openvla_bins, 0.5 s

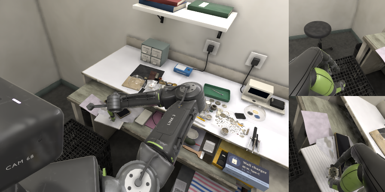R -162 104 899, -6 74 67, -19 -67 72, 15, tips 15 24 124, 15 63 126, 7 44 70, -10 41 62, -22 39 56. L -410 158 770, 34 26 91, 84 35 -41, 13, tips 15 -27 124, 16 -67 125, 6 -43 74, -10 -40 66, -21 -39 60. Camera 1544, 7 -74 -67

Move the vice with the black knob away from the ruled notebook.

131 97 99 128 128 128 0 128 128 128 128 128 128 128 128 128 128 128 128 128 128 128 128 128 128 128 128 128 33 128 128 128 128 128 128 128 128 128 128 128 128 128 128 128
